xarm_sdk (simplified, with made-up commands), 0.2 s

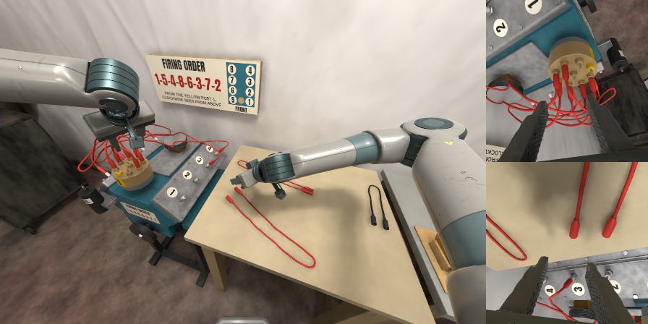R 608 12 90, 56 41 -72, -60 80 0, 55. L 568 352 288, 45 48 -75, -73 68 0, 56. Base. Head 0 40. Camera 140 1 571, 76 0 -65, 0 -100 0
right.set_servo_cartesian([607.9, 12.0, 90.1, -179.7, 43.9, -143.2])
right.set_gripper_position(369)
left.set_servo_cartesian([568.3, 351.6, 287.5, -179.8, 41.3, -133.1])
left.set_gripper_position(373)
base.move(0.0, 0.0, 0.0)
head.move(-0.1, 40.1)

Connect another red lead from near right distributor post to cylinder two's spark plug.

right.set_servo_cartesian([607.9, 18.3, 72.0, -179.9, 44.8, -141.9])
left.set_servo_cartesian([569.4, 352.7, 283.9, -179.9, 44.7, -139.7])
base.move(0.0, 0.1, 0.0)
head.move(0.0, 40.0)
